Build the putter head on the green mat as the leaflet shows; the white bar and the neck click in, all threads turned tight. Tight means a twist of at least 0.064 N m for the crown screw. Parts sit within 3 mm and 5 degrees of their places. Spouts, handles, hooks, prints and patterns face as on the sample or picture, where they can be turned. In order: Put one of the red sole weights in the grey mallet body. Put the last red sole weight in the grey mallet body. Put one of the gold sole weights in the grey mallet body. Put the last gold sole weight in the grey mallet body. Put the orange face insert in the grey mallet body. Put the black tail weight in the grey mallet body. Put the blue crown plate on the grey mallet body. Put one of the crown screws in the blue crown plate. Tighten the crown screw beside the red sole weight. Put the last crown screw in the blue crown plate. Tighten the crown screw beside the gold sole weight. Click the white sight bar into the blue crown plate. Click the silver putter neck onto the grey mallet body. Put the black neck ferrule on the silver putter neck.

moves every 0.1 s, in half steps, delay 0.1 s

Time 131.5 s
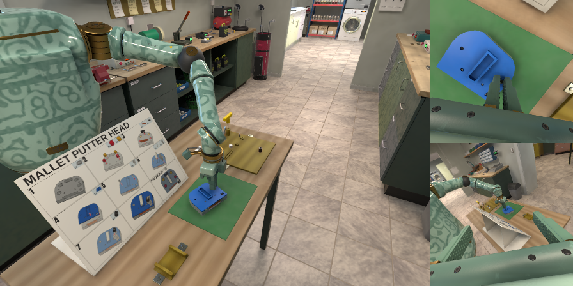C534 R355549320587526543540514410110e263576335 L499649403501600499531501595007e480554459

L500504500
L500500500
hold
hold
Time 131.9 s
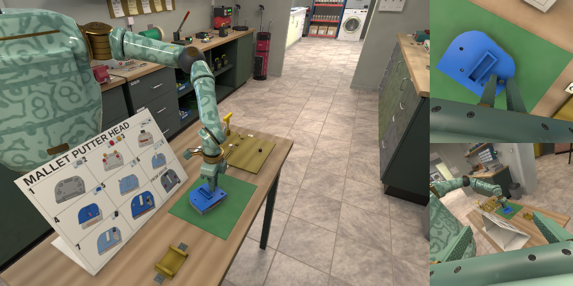C534 R356549320586527543540514410110e263576335 L499649402501600500532500595018e481554459

hold
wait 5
L499500502
L499502502
hold
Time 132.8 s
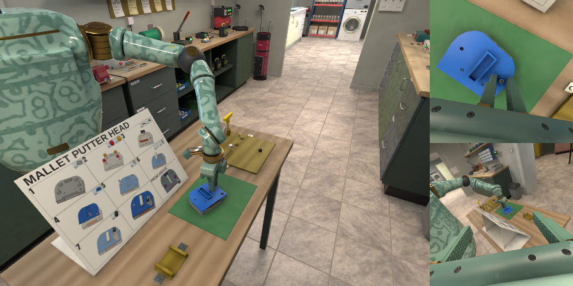C534 R356549320586527543540514410110e263576335 L499649403501600500532500595018e481554459

hold
hold
L500484500
L502468507498494499500
L511464531498472499500
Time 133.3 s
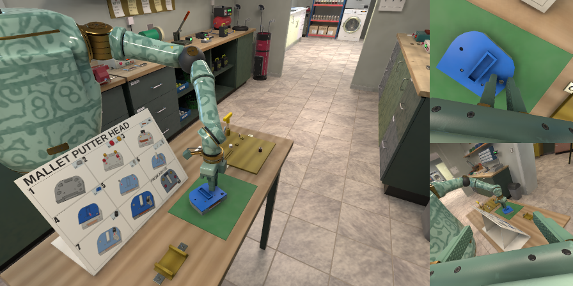C534 R356549320586527543540514410110e263576335 L499649402501600500532500595018e481553459

L521468559500446500500
L528476579500428500500
L532484587500422500500
L531488589500420500500
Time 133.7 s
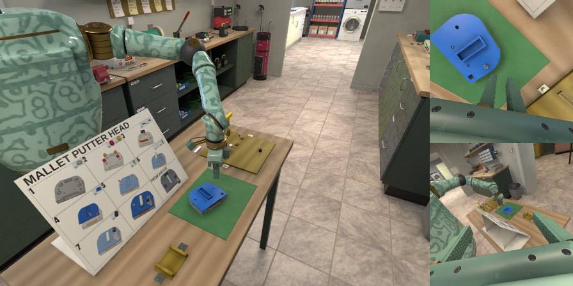C534 R356549320586527543540514410110e263576335 L502642413502600499499501600018e481549471

L531488589500418500500
L531490589500418500500
L531492589499418502500
L531492589500418500500
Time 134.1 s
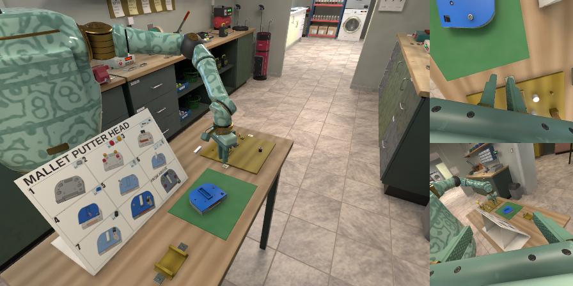C534 R356549320586527543540514410110e263576335 L509640432501600499443501582018e478547486

L531494589500418500500
L531496589500420500500
L531500589500420500500
L531502589500418500500
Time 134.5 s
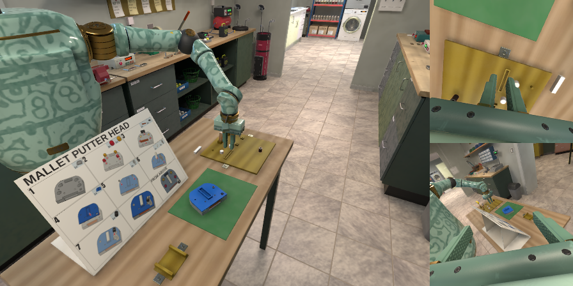C534 R356549320586527543540514410110e263576335 L515638451501600499406501535018e474545497

L531502589500418500500
L532504587500420500500
L532506590501418498500
L531506589501418498500
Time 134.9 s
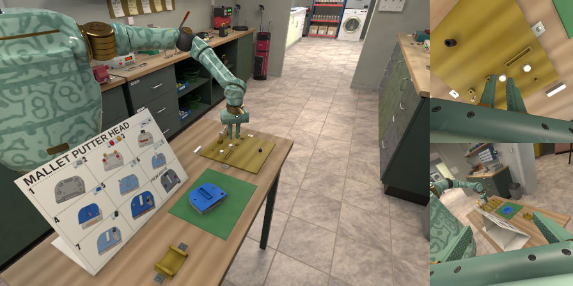C534 R356549320586527543540514410110e263576335 L521639470501600499403500476018e471544503

L531506589500420500500
L530512583500424500500
L526518575500430500500
L516524548501456498500
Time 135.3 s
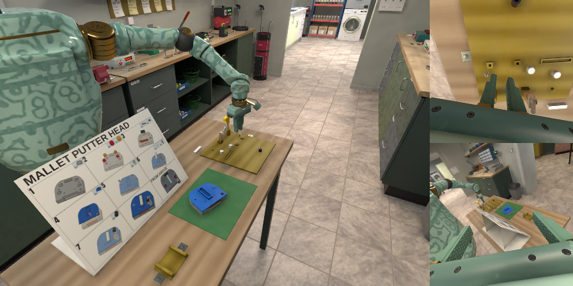C534 R356549320586527543540514410110e263576335 L528641488501600499433500426018e470545504

L505528519501484498500
L500520503
hold
hold
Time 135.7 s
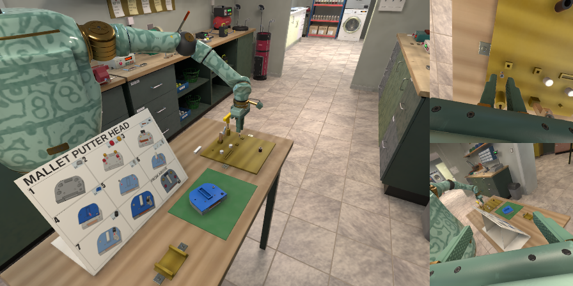C534 R356549320586527543540514410110e263576335 L530646494501600499449500414018e471549501

L500500500500500500500
hold
hold
L497510500
L497522500
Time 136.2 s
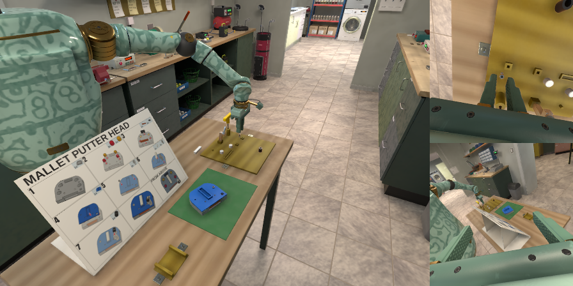C534 R356549320586527543540514410110e263576335 L530646494501600499449500414018e471549501

L498524499
L498518499
L500510500
hold
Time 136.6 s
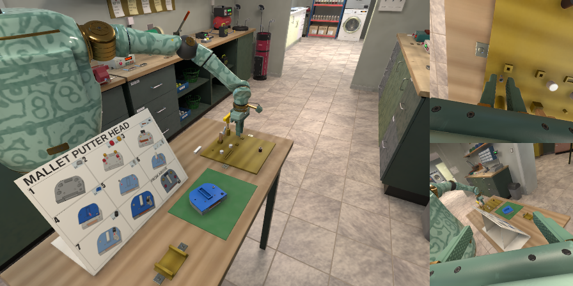C534 R356549320586527543540514410110e263576335 L530651494501600499449500414018e472552498

hold
hold
L500498500500500500489
hold
hold
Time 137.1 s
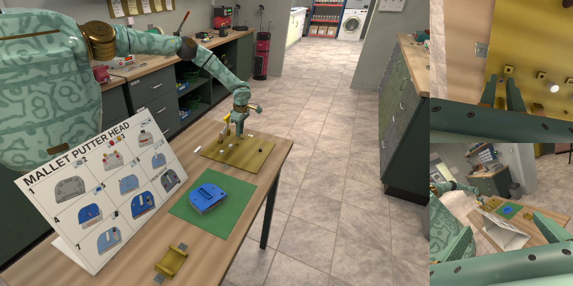C534 R356549320586527543540514410110e263576335 L530651494501600499449500414013e472552498

hold
hold
L499500502500500500497
L499500502500500500506
hold
